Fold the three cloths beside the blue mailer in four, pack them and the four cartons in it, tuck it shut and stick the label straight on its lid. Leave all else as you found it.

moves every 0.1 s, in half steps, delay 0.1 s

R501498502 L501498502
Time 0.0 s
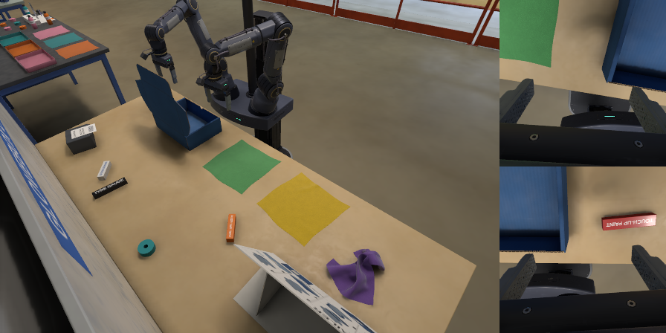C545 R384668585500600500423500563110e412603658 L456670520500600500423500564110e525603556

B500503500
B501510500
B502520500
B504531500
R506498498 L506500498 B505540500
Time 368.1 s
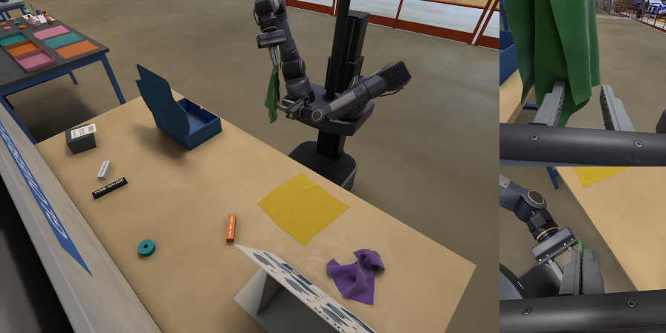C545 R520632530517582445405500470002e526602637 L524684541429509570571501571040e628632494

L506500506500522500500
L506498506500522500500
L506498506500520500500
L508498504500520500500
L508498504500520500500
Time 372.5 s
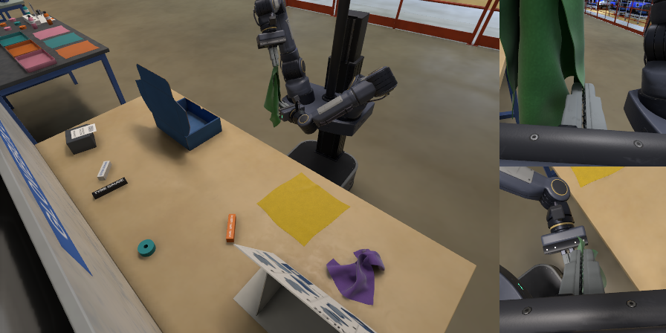C545 R520633530516582445404500473002e526602637 L526685541456511589590500544002e617635492

R494512506504518501500 L517500480489496493500
R493514504504524501500 L521500474487496492500
R491516505504528501500 L522498470484496490500
R490518508504530501500 L523498467482494489500
R487520506504532501500 L524498465480494490500
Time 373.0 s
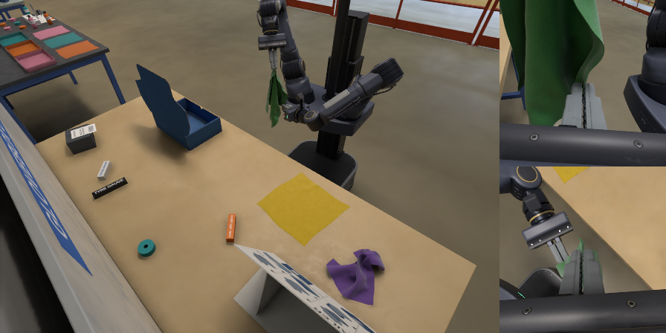C545 R517637531503584446400501495002e527603639 L531685533454526585588499548002e624627498

R489518506504534501500 L523496467480494490500
R489520506506536500500 L520496466479494488500
R489520506506536500500 L519496467477494487500
R491520505506534498500 L517496467479494488500
R490520503505534496500 L515494470481494487500
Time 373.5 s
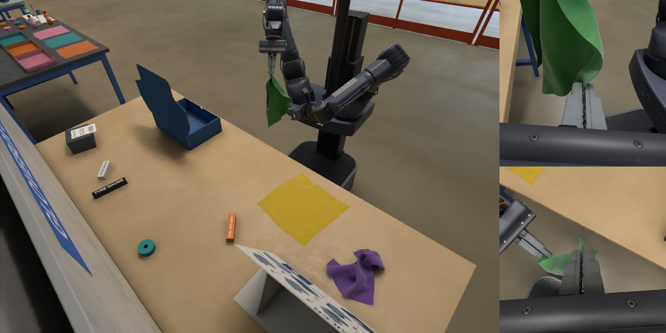C545 R514643532487587452404500528002e527602638 L536684524453547575585500553002e628619506

R490520503505534496500 L513492470480494485500
R490520503505534496500 L511490469479494486500
R490520503505536496500 L512488471480494485500
R490518501505536496500 L510488472480492485500
R492518501505534496500 L510486472480492485500
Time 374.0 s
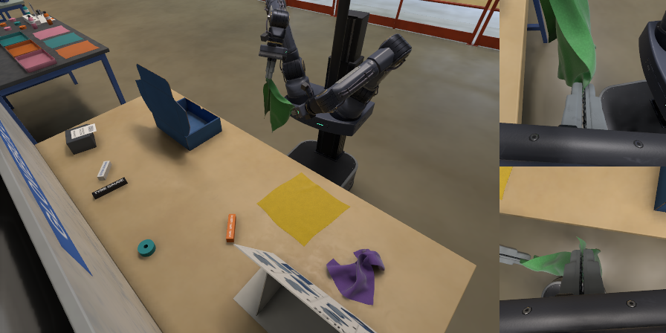C545 R511648532477589462416502555002e526602633 L539682516456564563582499557002e630614511

R492518501506534498500 L508484472480494485500
R490518501506534498500 L506484473480494485500
R490518501505534496500 L504486473480494485500
R492518502504534494500 L505486477480494485500
R494518502501534491500 L503484478480494485500
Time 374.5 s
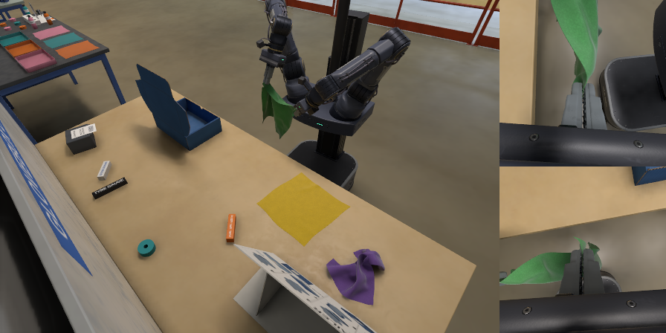C545 R509654532469592475439501579002e526602625 L541678507463580547578499563002e629611517

R494518500498532488500 L501484479480494485500
R494518500496532487500 L500484481482496485500
R494520500494532487500 L500484481482496483500
R496518499494532487500 L501486483482496483500
R496518499496532487500 L501484483482498483500
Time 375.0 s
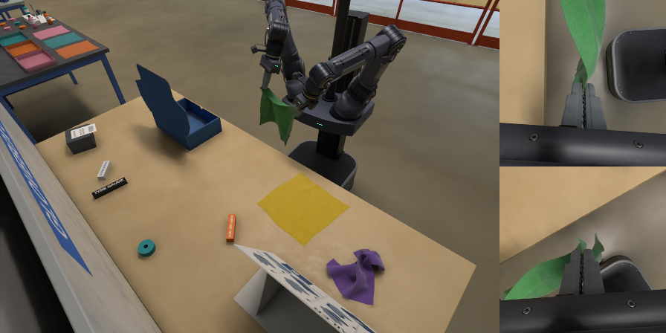C545 R507659532473595483467507594002e525602620 L541674501474592530575499567002e626609519

R496518499496532487500 L501484483482498483500
R496518499494530487500 L501486483482496485500
R496516499494528487500 L499486485482496485500
R496514499494526489500 L498484488485498486500
R496512499497522490500 L499488490488498489500
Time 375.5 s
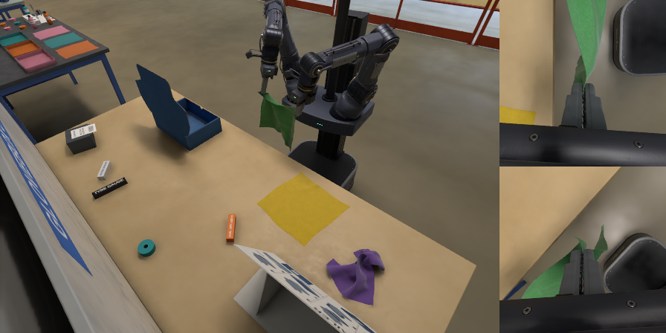C545 R505665531481597485499515599002e524603618 L541670496489599512572500569002e618609521

R498510501498520492500 L501488491489498491500
R500508500496516495500 L500490494489498491500
R500506500496512495500 L499494498492498494500
R498504501499508496500 L499496498496500495500
R501500502499504498500 L502496499497500497500
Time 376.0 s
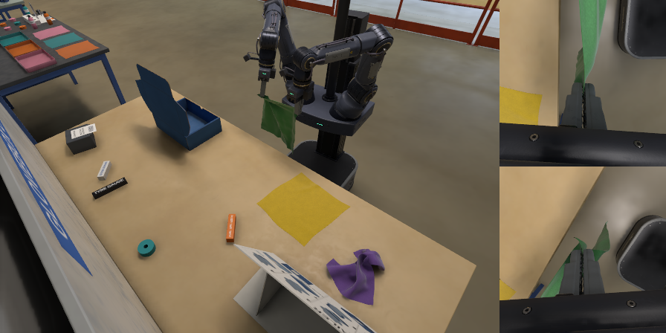C545 R504667531485598485516517597002e524603617 L541668494497600503571500570002e615609522

hold
hold
R501500502
hold
hold
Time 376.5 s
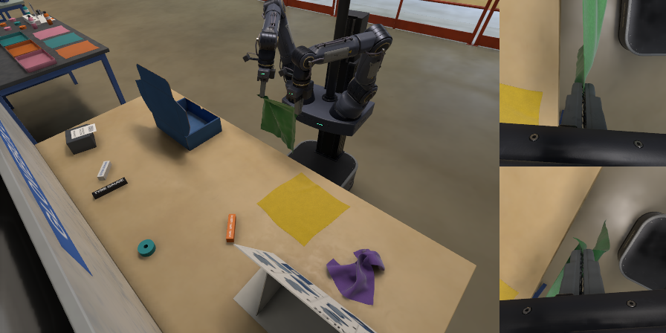C545 R504668531485598485517517597002e524603617 L541668494498600502571500570002e615609522

hold
hold
hold
hold
hold
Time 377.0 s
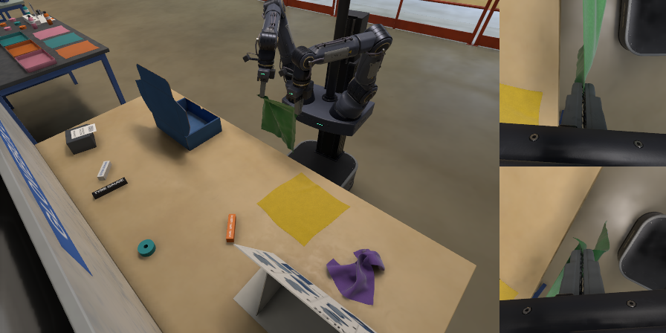C545 R504668531485598485517517597002e524603617 L541668494498600502571500570002e615609522

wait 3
R503510501502500499500 L502510499
R504526501504500499500 L504526499
R504546499505498496500 L505546496499500498500
R503560497504496494500 L505560496
R503570497506496494500 L504570494497500499500
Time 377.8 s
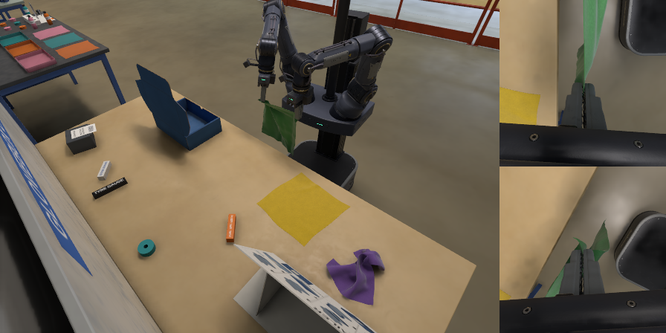C545 R505677530488599488515513598002e522604613 L541677493499600502571500570002e614610521

R503570495507496496500 L506570494497500499500
R503570495507496496500 L504570494499500498500
R503570495508498493500 L504570492501500496500
R502572493510498491500 L503570491504500492500
R499564492509500489500 L501564491508500491500
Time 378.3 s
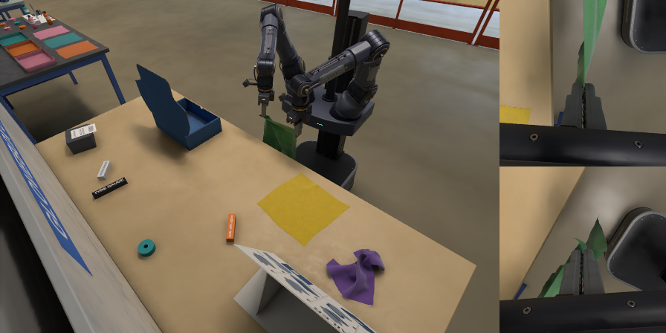C545 R505697528495600496513505599002e519608602 L542697490503600502571496570002e610614516

R500548494508500491500 L500550494506500494500
R501530496504500494500 L500530494503500497500
R501514497 L501512497502500499500
R500504500502500499500
hold
